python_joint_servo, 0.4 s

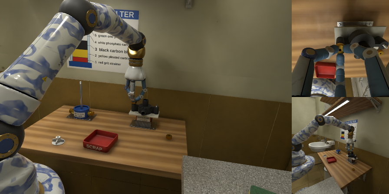R joints 33 38 4 70 -3 73 104, 534 -285 125, -1 -1 -100, -68 -73 1, 10, tips 0 -12 144, 12 7 145, -12 7 145. Torso joints 454. Base. Camera -298 -274 414, 95 -7 -32, -5 -100 7
arm.servo_j([0.573, 0.661, 0.064, 1.214, -0.055, 1.275, 1.812])
arm.gripper.move(0.010)
arm.move_thumb(0.000, -0.012, 0.144)
arm.move_index(0.012, 0.007, 0.145)
arm.move_middle(-0.012, 0.007, 0.145)
torso.move(0.454)
base.move(0.000, 0.000, 0.000)

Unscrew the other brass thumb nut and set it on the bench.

arm.servo_j([0.666, 0.676, 0.223, 1.212, -0.153, 1.285, 1.011])
arm.gripper.move(0.025)
arm.move_thumb(0.000, 0.014, 0.127)
arm.move_index(-0.020, -0.012, 0.116)
arm.move_middle(0.020, -0.011, 0.117)
